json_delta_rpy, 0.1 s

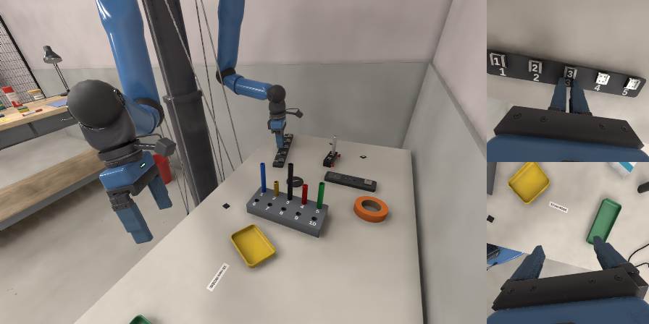R 489 -401 190, 24 2 -97, 73 -66 17, 94. L 275 226 30, 6 3 -100, 50 -87 0, 12. Base. Camera 853 -452 486, -67 53 -52, 66 75 -9

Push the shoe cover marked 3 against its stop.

{}
